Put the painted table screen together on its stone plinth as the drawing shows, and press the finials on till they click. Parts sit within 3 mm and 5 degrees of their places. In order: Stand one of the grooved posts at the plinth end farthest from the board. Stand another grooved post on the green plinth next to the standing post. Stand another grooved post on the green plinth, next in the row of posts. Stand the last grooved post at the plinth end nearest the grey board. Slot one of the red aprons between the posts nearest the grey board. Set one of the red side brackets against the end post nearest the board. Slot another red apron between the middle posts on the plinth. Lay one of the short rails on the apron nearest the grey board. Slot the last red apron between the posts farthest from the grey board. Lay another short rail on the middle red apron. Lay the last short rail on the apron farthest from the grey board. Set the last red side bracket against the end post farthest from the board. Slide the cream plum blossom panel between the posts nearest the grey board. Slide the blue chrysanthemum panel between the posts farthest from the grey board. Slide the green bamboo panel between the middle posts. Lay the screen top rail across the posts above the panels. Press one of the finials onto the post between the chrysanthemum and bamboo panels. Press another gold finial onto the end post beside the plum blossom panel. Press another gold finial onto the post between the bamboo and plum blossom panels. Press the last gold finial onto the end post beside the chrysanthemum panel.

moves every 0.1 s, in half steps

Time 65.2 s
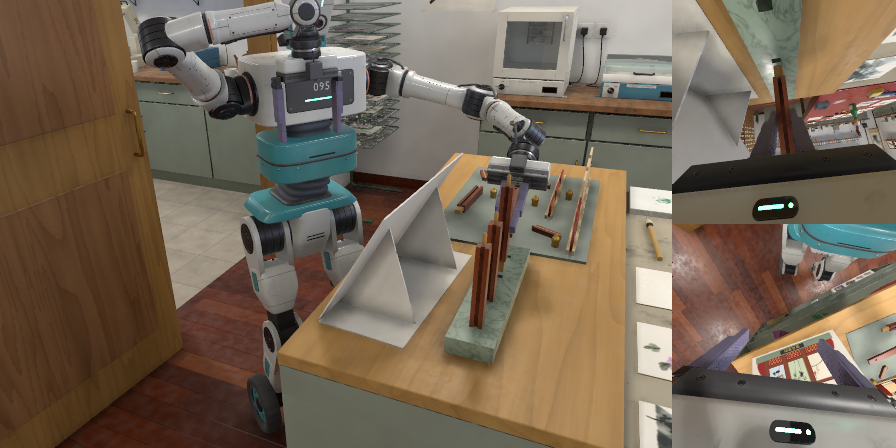C524 R485584557500600500587500549128e411529545 L586625512463553424590500456023e600586638

hold
hold
L500510502
L500520504
L500522504
L500516502
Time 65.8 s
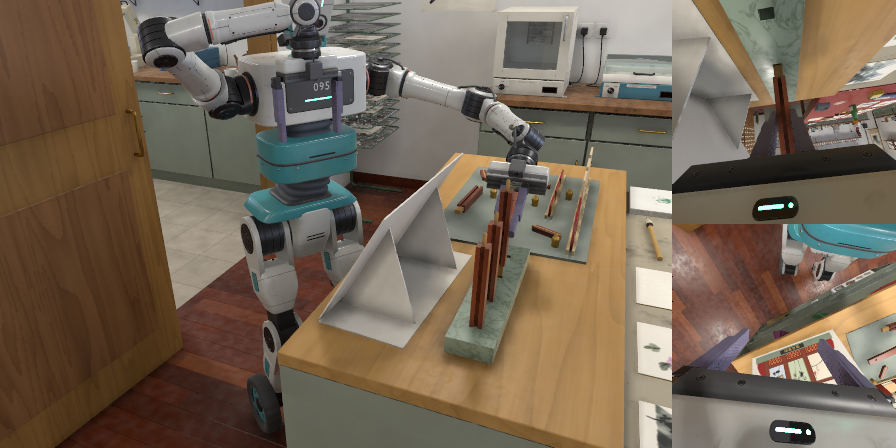C524 R485584557500600500587500549128e411529544 L586628513463553424590500456023e600588638

L500512500
L500512500
L500510500
L500504500
hold
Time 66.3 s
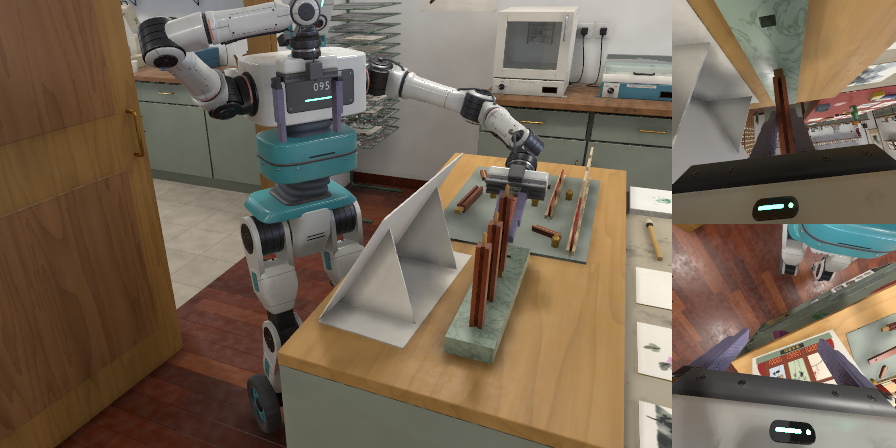C524 R485584557500600500587500549128e411529544 L586631513463553424590500456023e600589638

hold
L500516500500500498500
L500530500500502498517
L500528500
L502514500
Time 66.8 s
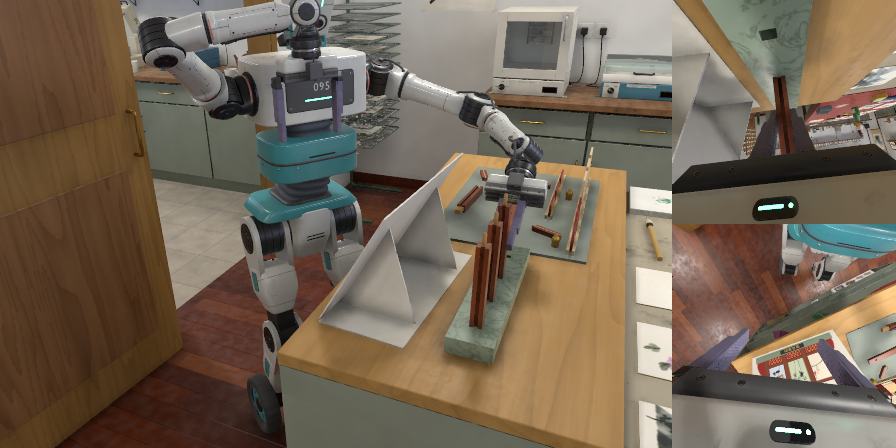C524 R485584557500600500587500549128e411529544 L586635512462553424590500456023e599592637

hold
hold
hold
hold
hold
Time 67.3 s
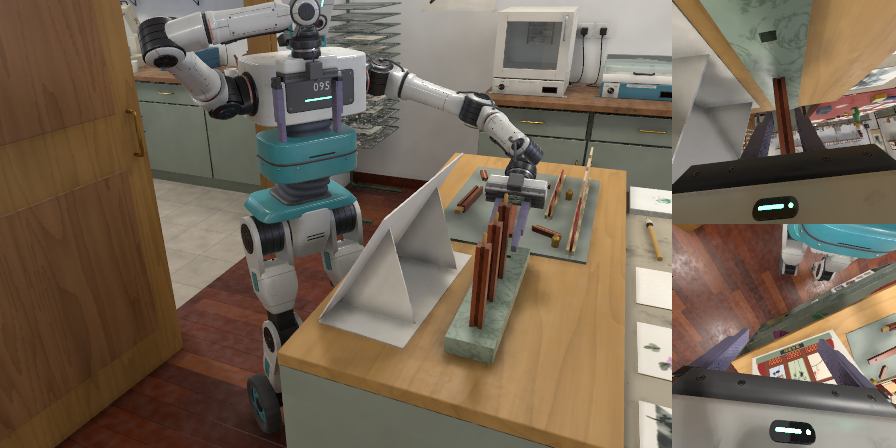C524 R485584557500600500587500549128e411529544 L586636513463553424590500456040e599592637

hold
hold
hold
hold
hold
